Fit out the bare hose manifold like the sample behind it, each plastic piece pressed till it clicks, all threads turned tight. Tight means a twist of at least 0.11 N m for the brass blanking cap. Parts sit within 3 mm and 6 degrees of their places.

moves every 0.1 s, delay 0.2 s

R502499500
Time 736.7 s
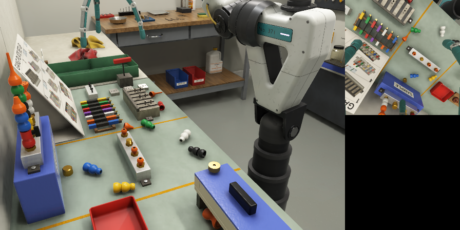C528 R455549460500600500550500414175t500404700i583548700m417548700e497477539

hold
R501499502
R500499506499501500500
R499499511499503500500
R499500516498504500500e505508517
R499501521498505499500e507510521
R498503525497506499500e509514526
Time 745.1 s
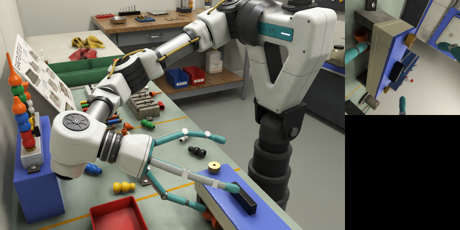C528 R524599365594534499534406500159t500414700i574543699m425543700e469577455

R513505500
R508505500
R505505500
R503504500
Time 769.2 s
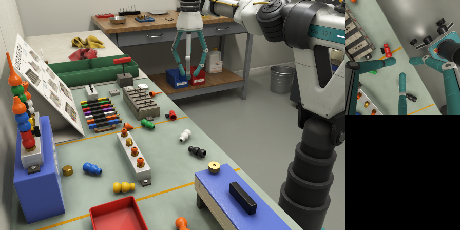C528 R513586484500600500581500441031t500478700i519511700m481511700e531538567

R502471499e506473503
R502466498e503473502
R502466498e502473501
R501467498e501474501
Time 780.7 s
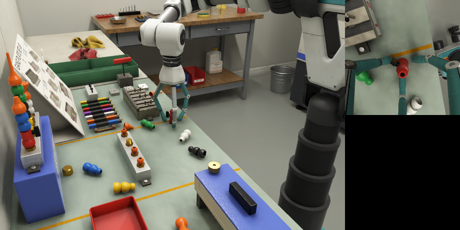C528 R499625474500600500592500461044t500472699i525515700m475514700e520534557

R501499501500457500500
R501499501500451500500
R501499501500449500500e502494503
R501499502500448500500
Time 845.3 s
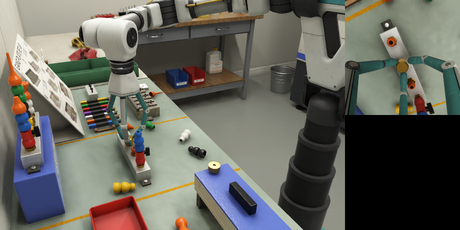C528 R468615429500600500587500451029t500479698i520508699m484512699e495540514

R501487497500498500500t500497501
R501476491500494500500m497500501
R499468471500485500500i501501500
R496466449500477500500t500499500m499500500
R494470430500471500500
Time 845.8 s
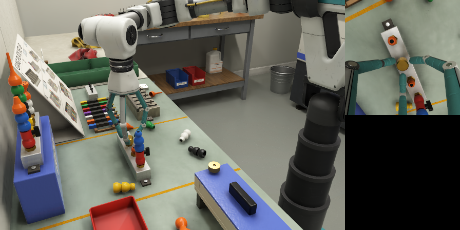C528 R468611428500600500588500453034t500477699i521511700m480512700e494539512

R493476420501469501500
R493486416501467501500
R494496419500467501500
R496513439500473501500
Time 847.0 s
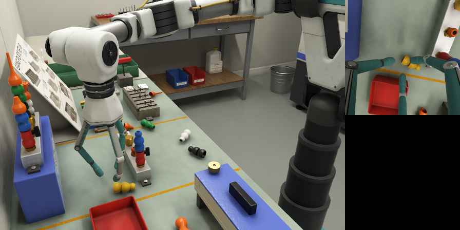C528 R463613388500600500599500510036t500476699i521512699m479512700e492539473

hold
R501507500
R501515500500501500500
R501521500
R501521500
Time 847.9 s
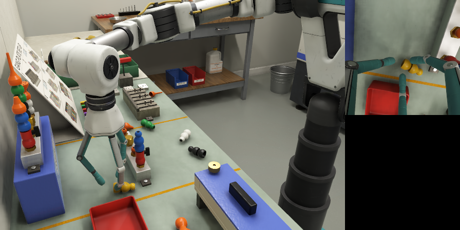C528 R463621388500600500600500509036t500476699i521512699m479512700e493543473

Rt500504500i496498500m503498500
Ri496498499m504498499
hold
hold
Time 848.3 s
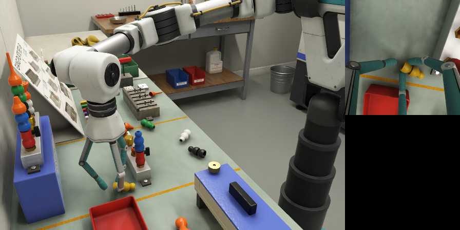C528 R463623389500600500600500509026t500481699i517510700m483509700e493544473

hold
hold
R499501499
R497502499
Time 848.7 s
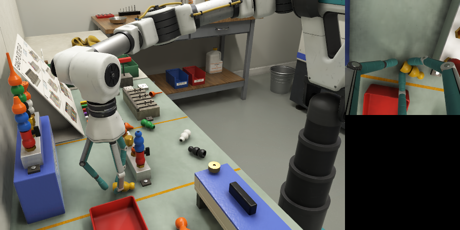C528 R463623389500600500600500509025t500482699i517509699m483509699e493544473

R494502499
R493502499
R492502499
R492502499
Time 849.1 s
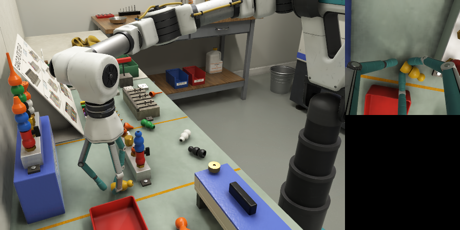C528 R462623388500600500600500510025t500482699i517509699m484508699e493544472

R492503499
R493503499
R494503499
R494502499
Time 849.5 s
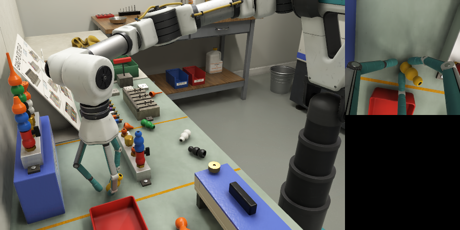C528 R459624388500600500600500510025t500482699i518509699m483508699e494544470

R495502499
R495501499
Rt500498500i498500500m502501500
Rt500496500i501502500m498503500
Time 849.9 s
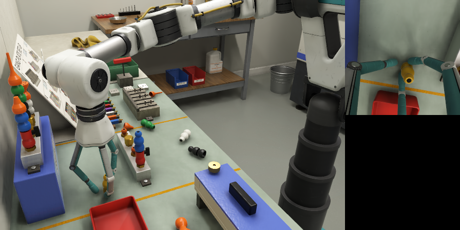C528 R457626388500600500600500509025t500482699i518509699m483508699e494544469

Rt500494500i503503500m496503500
Ri503503500m496503500
Ri503503500m496503500
hold
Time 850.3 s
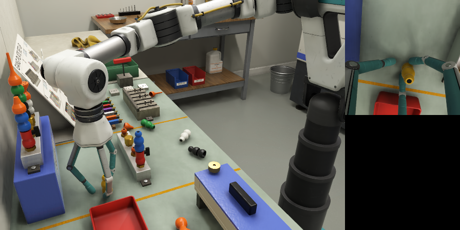C528 R456626388500600500600500509033t500476699i520511699m481511699e494544469

R503496500
R505494500i501501501m498501501
R507491500t500501500m500501500
R509491501t500502499i497498499m503498499
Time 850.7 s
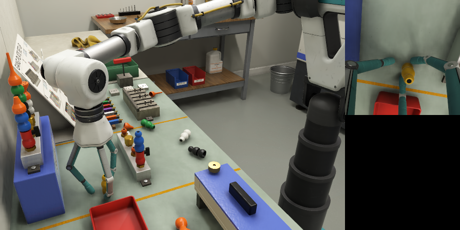C528 R457625388500600500600500509038t500475699i522513699m478513699e494544469

R508492500t500500501i499499500m501499500
R506495500t500499501
hold
hold
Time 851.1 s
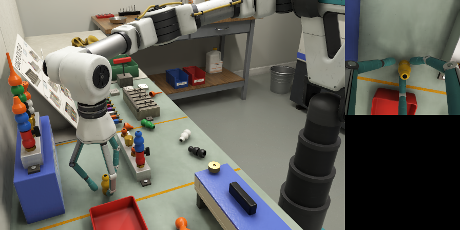C528 R459623388500600500600500510036t500476700i521512700m479512699e493543470

hold
R502499500
R504499500t500504500i497498500m503499500
Rt500510500i492495500m507496500
Rt500513500i489494500m511494500
Rt500506500i490494500m511494500
Rt500506500i495497500m505497500
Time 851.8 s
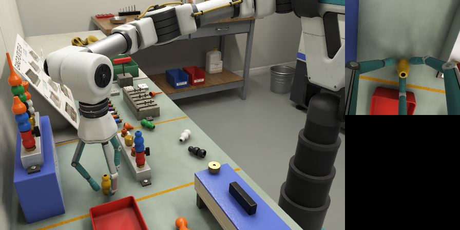C528 R459623388500600500600500509025t500482700i516509700m483510700e493544471

Rt500508497i492495496m507496496
Rt500519492i479489490m519489490
Rt500527487i468481482m532482483
R501497500t500527488i466479481m534480482
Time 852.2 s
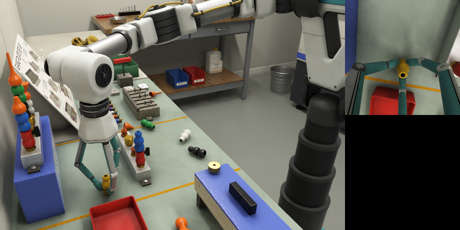C528 R460623388500600500600500509016t500487700i512507700m486508700e493544471

R502487502500498500500t500525490
R504475505500496500500t500524490i468478482m534480482
R508460514500491500500m533480483
R513450524500486500500
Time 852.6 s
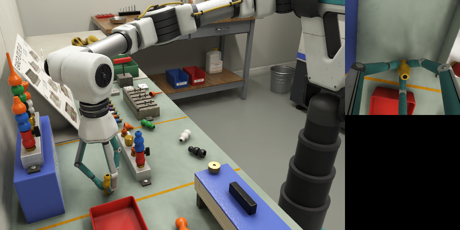C528 R460622388500600500599500510013t500490698i511508699m487508699e493542472

R518444533500482500500
R521441540500481500500
R523442543501480500500
R524444545501479500500
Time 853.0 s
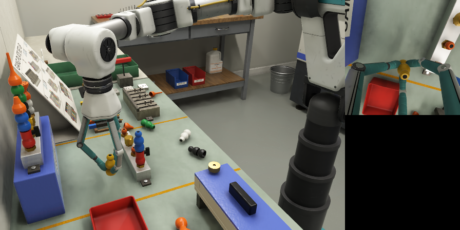C528 R463607395500600500597500524013t500490698i511508699m487508699e491536483

R525449547501477499500m534481483
R524460547501475499500
R518492536501480499500
R512525521
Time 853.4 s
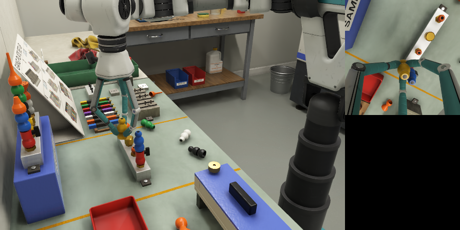C528 R470591409499600500589501546013t500490698i511508699m487508699e490529497

R506546508
R503549502
R502539500
R502528500
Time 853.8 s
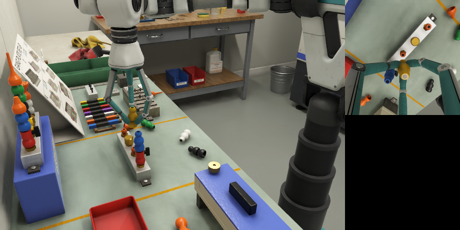C528 R473597416500600500582500558013t500490698i511508699m488508699e491534503

R501516500
hold
Rt500523491i467479482
R502500500
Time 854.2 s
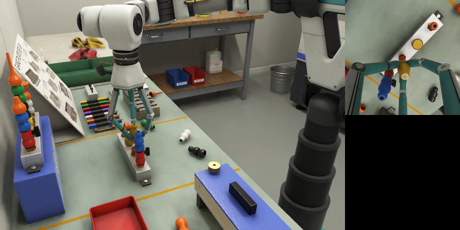C528 R474606417500600500582499558013t500490698i511508699m488508699e492537503

hold
hold
R499506499502500499500
R498512498503500498500m535481483
R498516497
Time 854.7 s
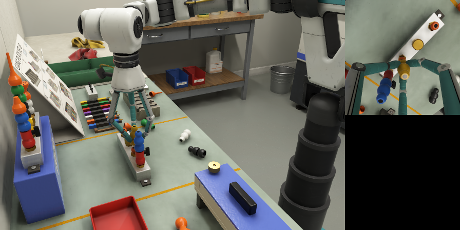C528 R474606417500600500582500558013t500490698i511508699m488508699e492537503

R499515498502500498500
R501513499
R501512500
R501512500
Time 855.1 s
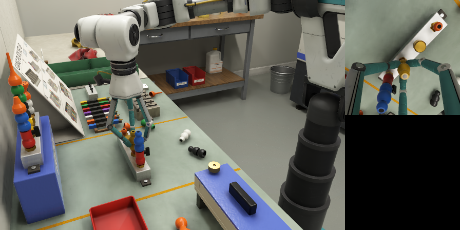C528 R473611416503600503582496558013t500490698i511507699m488508699e492539500

R501511500
R501514500
R501515500t500525489i467480482m532480483
R501515500
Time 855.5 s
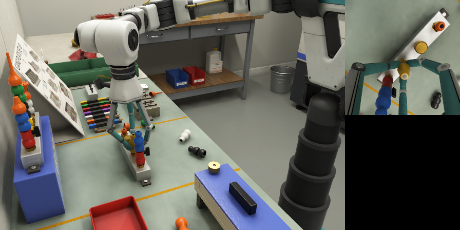C528 R473613416503600503582496558013t500490698i512508699m488509699e492540500

hold
hold
hold
R502508500
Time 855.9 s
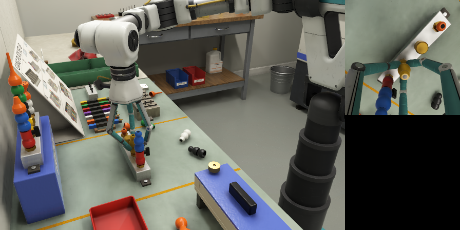C528 R473613416503600503582496558013t500491697i512508698m488509698e492540500

R502502500
R502498500
R502496500
R502495501
R502495500500500501500
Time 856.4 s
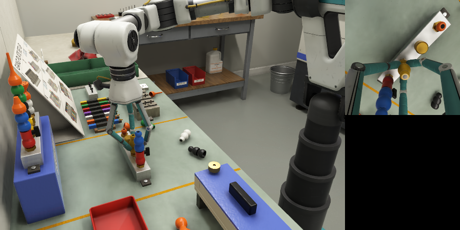C528 R473613416503600503582495558013t500491697i512508698m488509698e492540500

hold
R502496500
hold
hold
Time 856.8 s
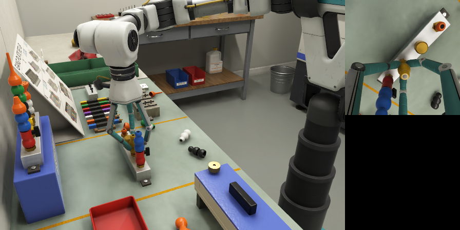C528 R473613416503600504581496558013t500490697i512508698m488509698e492540500

Rt500513495i483490493m517490493
Rt500501500i500500501m500500501
Rt500499500i501500500m499500500
Rt500499500i501501500m499501500
Rt500499499i501501499m499501499
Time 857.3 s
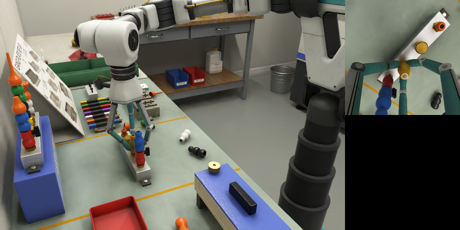C528 R473612416503600503582496558017t500488698i513509700m486510699e492540500

Rt500498499i502501499m499501499
Rt500490500i507503499m494503499
Rt500488501i508503500m492503500
Rt500491502i505502501
Rt500497501m499500501
